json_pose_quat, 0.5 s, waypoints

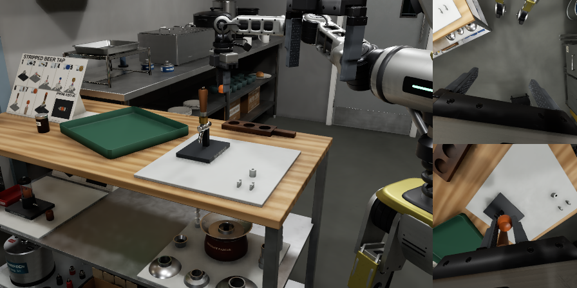R 180 -690 1093, 0 0 -100, -5 100 0, 29. L 404 7 1301, 0 0 -100, 0 100 0, 110. Base. Camera 811 452 1406, -43 -82 -37, -88 47 0
{"right": {"position": [0.180, -0.690, 1.093], "rotation": [0.000, -0.024, 1.000, -0.001], "gripper": 0.029}, "left": {"position": [0.404, 0.007, 1.301], "rotation": [0.001, -0.001, 1.000, 0.000], "gripper": 0.110}, "base": [0.000, 0.000, 0.000]}

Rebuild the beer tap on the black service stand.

{"right": {"position": [0.248, -0.707, 1.136], "rotation": [0.000, -0.052, 0.999, -0.001], "gripper": 0.000}, "left": {"position": [0.404, 0.008, 1.301]}}
